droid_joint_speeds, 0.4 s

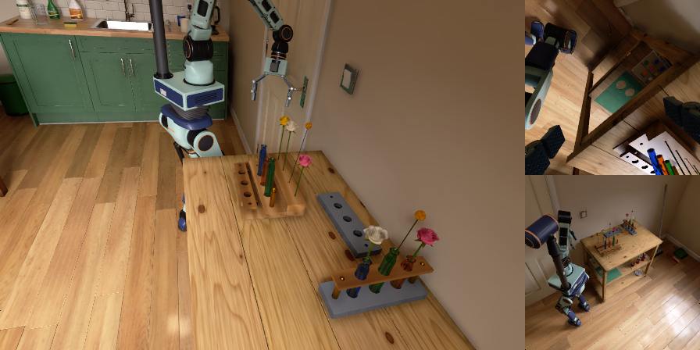R joints 100 18 49 126 137 -54 -52, 150 -353 1009, -30 -17 -94, 49 -87 0, 138. Torso joints 395. Base. Camera -745 -1163 1491, 60 54 -58, 71 -70 9

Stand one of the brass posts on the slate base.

[-0.02, 0.04, -0.02, 0.02, -0.05, 0.02, 0.05, 0.00, -0.091, 0.000, 0.000, 0.000]
